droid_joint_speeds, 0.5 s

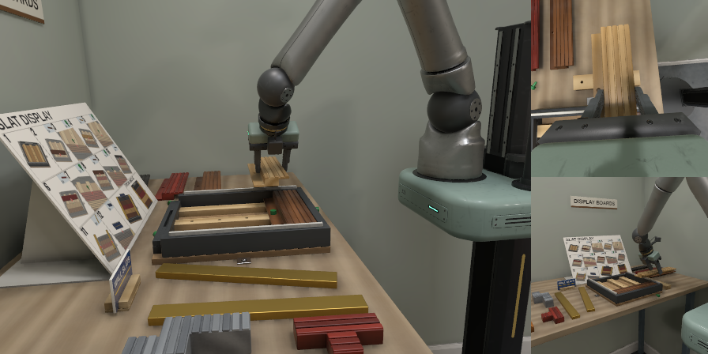R joints -27 26 -22 118 -31 46 -59, 473 -53 950, -1 -52 -85, -100 2 0, 55. Torso joints 527. Base. Camera 598 884 1150, -11 -97 -23, -99 12 -3

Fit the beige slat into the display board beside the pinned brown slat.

[-0.28, 0.22, 0.14, -0.41, 0.23, 0.35, 0.16, 0.59, -0.001, 0.000, 0.000, 0.000]
